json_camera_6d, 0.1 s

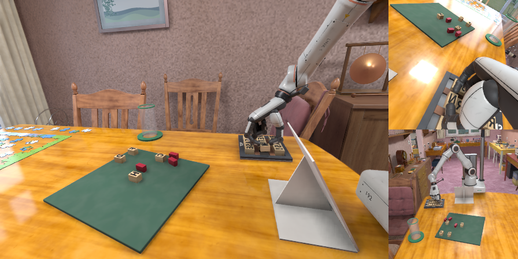R 281 65 758, 10 99 14, -98 7 21, 16, tips 25 39 155, 25 90 157, 9 63 90, -15 60 80, -31 60 73. Base. Camera 376, -4 -94 -35
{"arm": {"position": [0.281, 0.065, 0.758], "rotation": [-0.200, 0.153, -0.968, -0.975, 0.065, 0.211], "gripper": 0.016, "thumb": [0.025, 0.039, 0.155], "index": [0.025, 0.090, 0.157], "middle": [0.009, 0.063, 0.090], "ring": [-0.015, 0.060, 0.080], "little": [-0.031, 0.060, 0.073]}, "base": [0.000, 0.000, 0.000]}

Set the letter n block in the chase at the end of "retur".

{"arm": {"position": [0.281, 0.067, 0.759], "rotation": [-0.201, 0.155, -0.967, -0.975, 0.068, 0.213], "gripper": 0.001, "thumb": [0.026, 0.056, 0.148], "index": [0.028, 0.075, 0.149], "middle": [0.009, 0.064, 0.089], "ring": [-0.014, 0.060, 0.080], "little": [-0.030, 0.059, 0.073]}, "base": [0.000, 0.000, 0.000]}
